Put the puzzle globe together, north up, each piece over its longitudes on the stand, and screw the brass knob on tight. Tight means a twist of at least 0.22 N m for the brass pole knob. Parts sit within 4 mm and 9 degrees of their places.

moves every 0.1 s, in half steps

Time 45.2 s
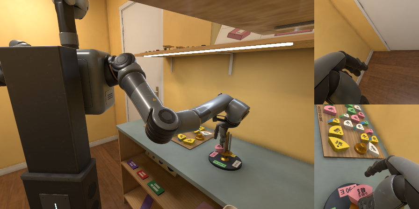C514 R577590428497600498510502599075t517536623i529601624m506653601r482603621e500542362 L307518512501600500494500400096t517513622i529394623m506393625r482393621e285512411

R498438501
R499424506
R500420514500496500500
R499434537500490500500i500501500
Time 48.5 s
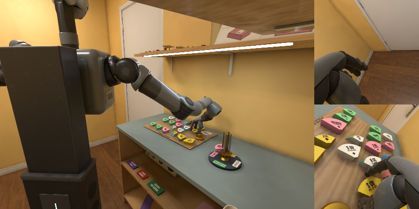C514 R567613503493600499453498588075t517536623i529601625m506653601r482603621e526545422 L307518512501600500494500400096t517513622i529394623m506393625r482393621e285512411

hold
hold
Rt501509499i500498500r501493500
Rr501491501
Rt501507499i500497500r501491500
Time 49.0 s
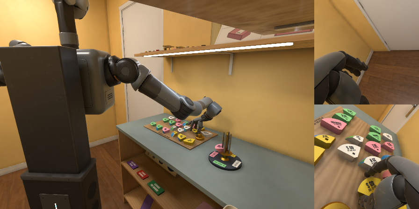C514 R567612503493600499453498588068t517542623i528600625m506653601r483598621e526545422 L307518512501600500494500400096t517513622i529394623m506393625r482393621e285512411

Ri500496500
Ri500496500r500498500
Ri500495500
Rt500501499i499494500
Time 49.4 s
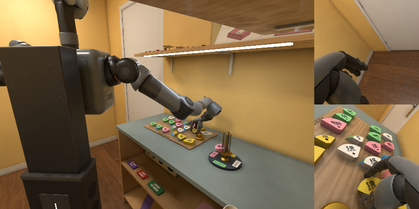C514 R567612503493600499453498588064t518544622i528595625m506653601r483593621e526545422 L307518512501600500494500400096t517513622i529394623m506393625r482393621e285512411

Ri499494500
Rt501502498i499493500
Rt502504497
Rt502506497
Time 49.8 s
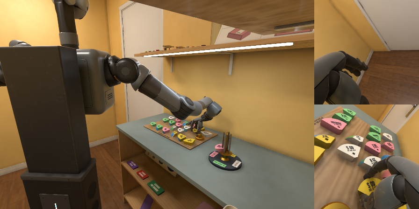C514 R567612503493600499453498588062t518543621i528591624m506653601r483593621e526545422 L307518512501600500494500400096t517513622i529394623m506393625r482393621e285512411

Rt503509496i500497501
Rt503512494i500499501
R499494498
R499486498
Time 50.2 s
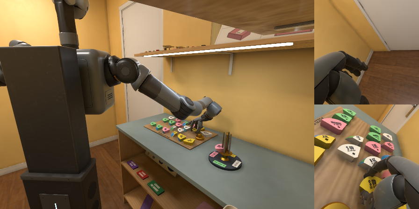C514 R567612503493600499453498588058t520548618i528594625m506653601r483594621e526545421 L307518512501600500494500400096t517513622i529394623m506393625r482393621e285512411

R501474497
R501464494500504500500t496493505i500497500r500497500
R503450483500516500500t495490506i500495500r500496500
R507440468500530500500t494490505i499494500r500495500
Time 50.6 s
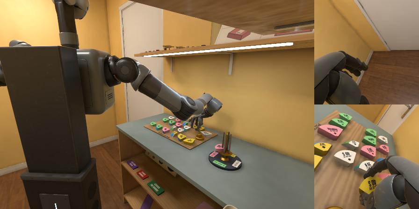C514 R567604502493600499458498591063t517543622i528592625m506653601r483592621e527544415 L307518513501600500494500400096t517513622i529394623m506393625r482393621e285512411

R512430450499546498500t497495502i500497500
R515426434501560497500t501502499i500502500r500501500
R515426427501568497500t503505498r500503500
R510452452500544500500t503505498i500503500
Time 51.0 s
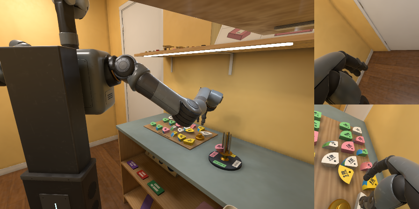C514 R571588488495600502499498600064t516541623i528591625m506653601r483591621e524541391 L307518512501600500494500400096t517513622i529394623m506393625r482393621e285512411

R503484486501514502500
hold
L502502503
hold
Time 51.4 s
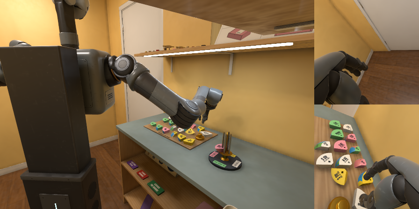C514 R571586487495600503505498600062t517543622i528592625m506653601r483593621e523541389 L307518513501600500494500400096t517513622i529394623m506393625r482393621e285512411

R501500497
L499498498
hold
hold
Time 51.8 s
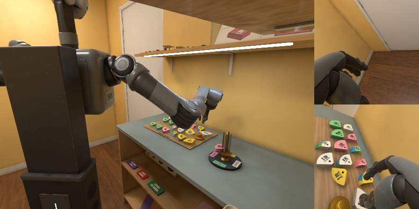C514 R571586486495600503505498600062t517543622i528592625m506653601r483593621e523541389 L307518512501600500494500400096t517513622i529394623m506393625r482393621e285512411

hold
hold
hold
hold
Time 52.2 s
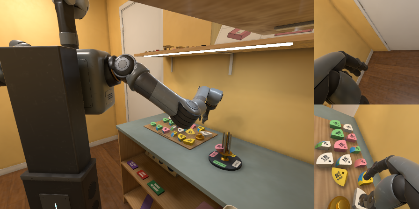C514 R571586486495600503505498600062t517543622i528592625m506653601r483593621e523541389 L307518512501600500494500400096t517513622i529394623m506393625r482393621e285512411

hold
hold
hold
hold
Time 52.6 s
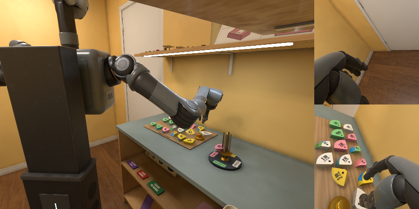C514 R571586486495600503505498600062t517543622i528592625m506653601r483593621e523541389 L307518512501600500494500400096t517513622i529394623m506393625r482393621e285512411

hold
hold
hold
hold
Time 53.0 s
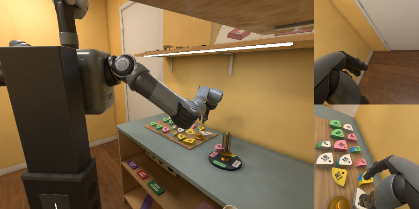C514 R571586486495600503505498600062t517543622i528592625m506653601r483593621e523541389 L307518512501600500494500400096t517513622i529394623m506393625r482393621e285512411

hold
hold
hold
hold
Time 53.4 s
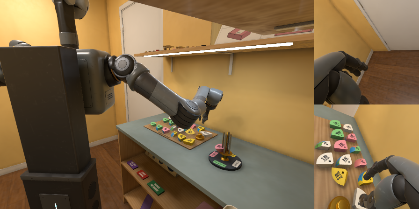C514 R571586486495600503505498600062t517543622i528592625m506653601r483593621e523541389 L307518512501600500494500400096t517513622i529394623m506393625r482393621e285512411

hold
Rt504501500i500504500
Rt525512495i502515497r500504500
Rt541525485i503530489r499515498
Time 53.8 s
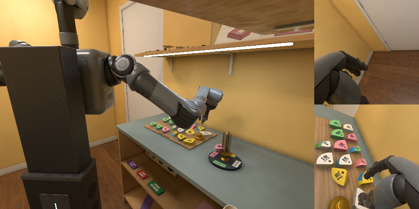C514 R571586486495600503505498600063t526546622i528598624m506653601r483593621e523541389 L307518512501600500494500400096t517513622i529394623m506393625r482393621e285512411

Rt541538471i504538480r496536489
Rt521543462i504532478r496542481
Rt499537466i502519484r497532480
Rt493521480i501509491
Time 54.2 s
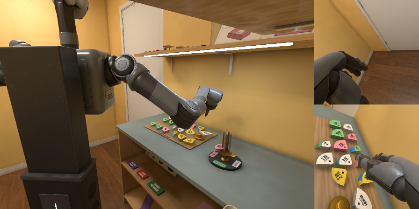C514 R571586486495600503505498600036t567593582i533638601m506653601r479637604e523541389 L307518512501600500494500400096t517513622i529394623m506393625r482393621e285512411

Rt495506495i500500501m500499502
Rt499493506i497478519m500482515r501493506
Rt494479512i494445529m500429522r504457521
Rt483466511i492425522m500399489r508414504
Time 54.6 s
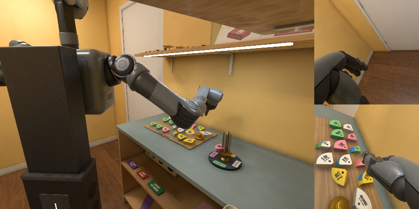C514 R571586486495600503505498600012t560593582i530617618m506627620r480628610e523541389 L307518512501600500494500400096t517513622i529394623m506393625r482393621e285512411

Rt470457502i493431506m500417460r507413466
Rt471464495m500462457r504445451
Rt480477493i498480496r501483466
Rt489489496m500498493
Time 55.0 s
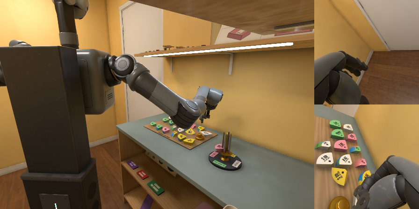C514 R571586486495600503505498600000t535549586i523543622m506544580r487540573e523541389 L307518512501600500494500400096t517513622i529394623m506393625r482393621e285512411

Rt491496496m500500495r500499494
R496500508t491497496i500504501r500500496
R486500522499498498500t492497496
R472506544498494497500t492497497i501506502
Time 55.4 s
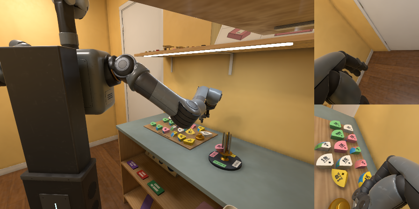C514 R570586488495600502505498600000t535545585i523537619m506544575r487540567e523541390 L307518512501600500494500400096t517513622i529394623m506393625r482393621e285512411

R458520566499492496500t492498497i501509504
R453538576498492494500t492498497
R453552573498492494500t493498496
R464552557499494496500t493497497i501510504
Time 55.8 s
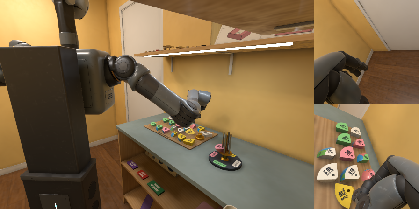C514 R560594504499600500499500600000t535544585i523536619m506544575r487540567e524545399 L307518512501600500494500400096t517513622i529394623m506393625r482393621e285512411

R476544536
R488526518500498500500t493497497i501510504
R496510505i501511505
R498502501t494497497i501512505
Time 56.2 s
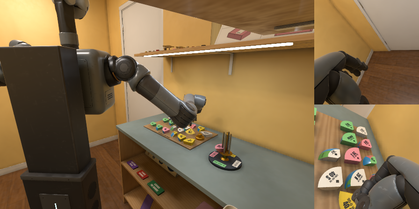C514 R557600509500600500497500600000t535544585i523536619m506544575r487540567e523547404 L307518512501600500494500400096t517513622i529394623m506393625r482393621e285512411

Ri501512505
hold
R500502500t497499497i500505502
R500508500i500505502
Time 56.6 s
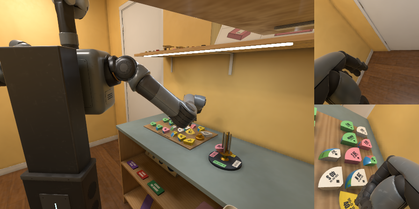C514 R557601509500600500497500600000t529541582i523545623m506544575r487540567e523547404 L307518512501600500494500400096t517513622i529394623m506393625r482393621e285512411

R501520502i500505502
R499530503t499500498i500502501
R501532504t498501498
R502526506i500499500
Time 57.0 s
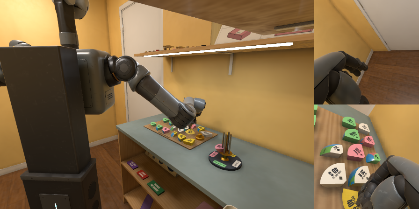C514 R557606510499600500497500600000t528541582i524549625m506544575r487540567e522549406 L307518512501600500494500400096t517513622i529394623m506393625r482393621e285512411

R504518509t498502498
R507510510t498502499
R508504512t498502499i500499500
R509502513t498501499
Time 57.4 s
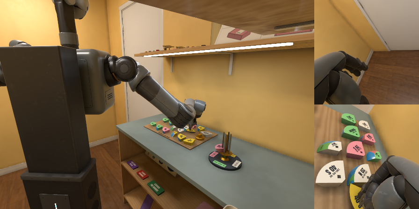C514 R558609512499600500497500600000t525543581i524547624m506544575r487540567e522550409 L307518512501600500494500400096t517513622i529394623m506393625r482393621e285512411

R509502513t500501499
R511502512t499501499
R513494508t499501500i500501500
R517480500i500500501
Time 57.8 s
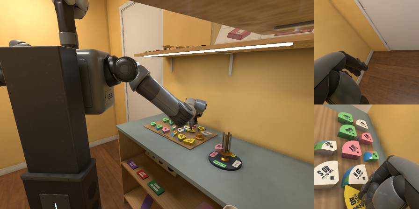C514 R560609514499600500497500600000t524544581i523547624m506544575r487540567e523549412 L307518512501600500494500400096t517513622i529394623m506393625r482393621e285512411

R521468495
R520460491
R518464490i500499500
R512474492
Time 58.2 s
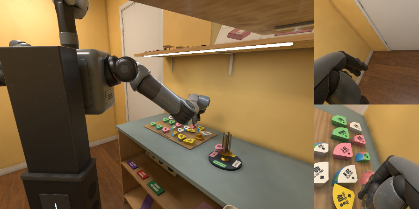C514 R565601513500600500497500600000t523544581i523547624m506544575r487540567e525546411 L307518512501600500494500400096t517513622i529394623m506393625r482393621e285512411

R508486494
R504494499
hold
hold
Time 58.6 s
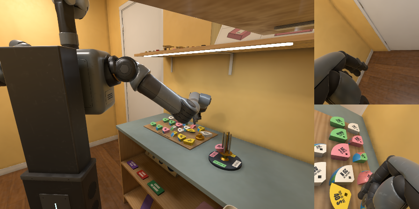C514 R566599512500600500497500600000t523544581i523547624m506544575r487540567e526545411 L307518512501600500494500400096t517513622i529394623m506393625r482393621e285512411

hold
R496508505500508500500
R490516514500516500500
R485524525500524500500
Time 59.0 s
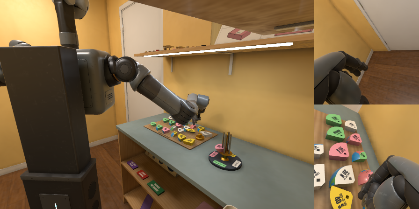C514 R564602514499600500505500600000t523544581i523547624m506544575r487540567e525547411 L307518512501600500494500400096t517513622i529394623m506393625r482393621e285512411

R483528531499530498500
R482530527501526497500
R486530519502518499500
R494528509500510500500
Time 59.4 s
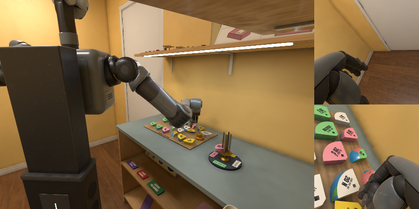C514 R561608520500600500522500598000t523544581i523547624m506544575r487540567e520552415 L307518512501600500494500400096t517513622i529394623m506393625r482393621e285512411

R501526502500504500500
R502520496
R503512491
R506506484
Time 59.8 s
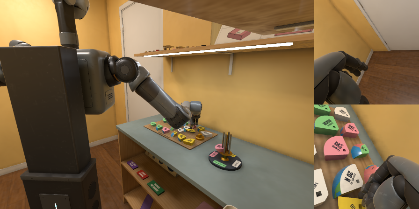C514 R562612518500600500523500597000t523544581i523547624m506544575r487540567e519553415 L307518512501600500494500400096t517513622i529394623m506393625r482393621e285512411

R507502478
R510500476
R510498476
R509498477
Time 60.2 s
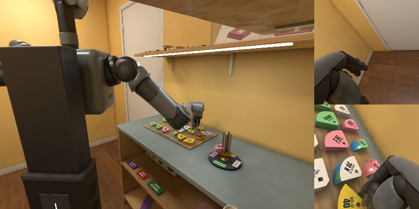C514 R564612513500600500523500597000t523544581i523547624m506544575r487540567e520552411 L307518512501600500494500400096t517513622i529394623m506393625r482393621e285512411

R507494478
R506484484
R503472491500496500500
R503470491501480502500
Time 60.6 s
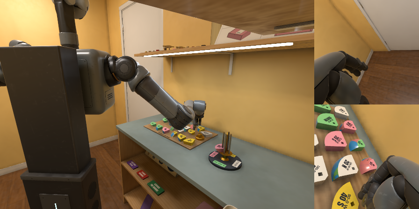C514 R565608510500600500520500598000t523544581i523547624m506544575r487540567e521551407 L307518512501600500494500400096t517513622i529394623m506393625r482393621e285512411

R503474486501462502500
R505482479501442504500
R505488475500428507500
R505488475500422507500
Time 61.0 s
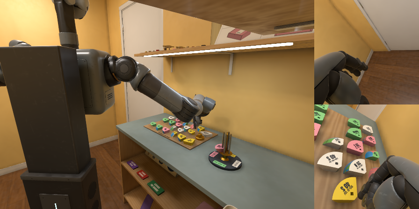C514 R566604505497600500474499597000t523544581i523547624m506544575r487540567e527543409 L307518512501600500494500400096t517513622i529394623m506393625r482393621e285512411

R505486475500424507500
R504488481500438507500
R501492487499456506500
R500496493498476504500
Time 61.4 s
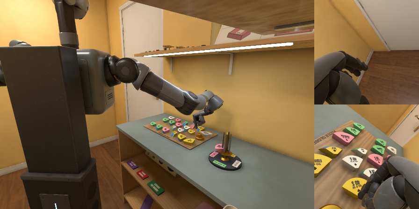C514 R566602502493600498437497578000t523544581i523547624m506544575r487540567e530539420 L307518513501600500494500400096t517513622i529394623m506393625r482393621e285512411

hold
hold
hold
Rt501513507i501507502m500497504r500499505
Rm500503509r500502509
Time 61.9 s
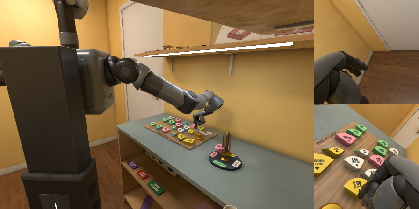C514 R566602501493600497436498577000t524546582i524549624m506543576r487539568e530538422 L307518512501600500494500400096t517513622i529394623m506393625r482393621e285512411

Rt501513507i501507502m500504509r500502509
Rt500506510i501512502m500505509r500503509
Rt499502512i501511501m500506509r500504509
Rt498499513i501510501m500506509r500505509
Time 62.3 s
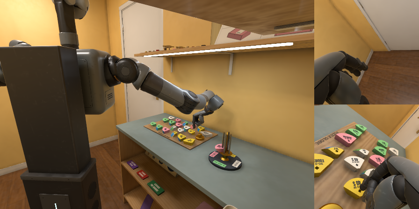C514 R566602501493600497436498577000t524556595i525568628m506548588r487542581e530538422 L307518512501600500494500400096t517513622i529394623m506393625r482393621e285512411

Rt498495513i501512500m500507509r500506509
Rt497493513i501512500m500508508r500507509
Rt497491512m500509508r500507508
Rt498493509i501508500m500510508r499508508
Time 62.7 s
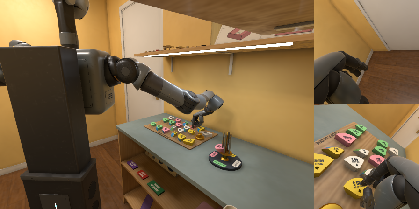C514 R566602501493600497436498577003t520549611i526579629m506558600r487551593e530538422 L307518512501600500494500400096t517513622i529394623m506393625r482393621e285512411

Rt498494507i501508499m500510507r499509507
Rt498494506i501508499m500511506r499510507
Rt501508501i501507499m500496503r500496502
Rt498493505i501512498m500494503r500496503
